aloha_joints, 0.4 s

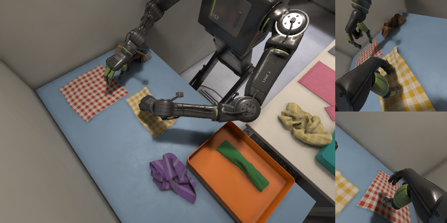R joints 20 39 -32 110 7 -55 41, 549 -215 96, 39 1 -92, 92 9 39, 46, tips 15 16 124, 24 78 125, 6 78 125, -10 40 66, -21 39 60. L joints 56 20 -72 71 89 -57 -53, 493 -4 23, 0 -4 -100, 0 100 -4, 45, tips 15 -14 125, 24 -74 125, 6 -74 125, -10 -40 66, -21 -39 59. Torso joints 440. Base. Camera 745 349 830, -34 -32 -88, -76 65 5
[0.984, 0.350, -1.258, 1.236, 1.558, -1.002, -0.926, 0.47, 0.015, -0.014, 0.125, 0.024, -0.074, 0.125, 0.006, -0.074, 0.125, -0.010, -0.040, 0.066, -0.021, -0.039, 0.059, 0.345, 0.675, -0.563, 1.924, 0.125, -0.953, 0.708, 0.48, 0.015, 0.016, 0.124, 0.024, 0.078, 0.125, 0.006, 0.078, 0.125, -0.010, 0.040, 0.066, -0.021, 0.039, 0.060, 0.440, 0.000, 0.000, 0.000]

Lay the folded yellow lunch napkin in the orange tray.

[0.998, 0.325, -1.272, 1.237, 1.529, -1.004, -0.885, 0.56, 0.015, -0.012, 0.124, 0.024, -0.081, 0.125, 0.006, -0.081, 0.125, -0.010, -0.040, 0.066, -0.021, -0.039, 0.060, 0.345, 0.675, -0.563, 1.925, 0.125, -0.954, 0.708, 0.48, 0.015, 0.016, 0.124, 0.024, 0.078, 0.125, 0.006, 0.078, 0.125, -0.010, 0.040, 0.066, -0.021, 0.039, 0.059, 0.440, 0.000, 0.000, 0.000]
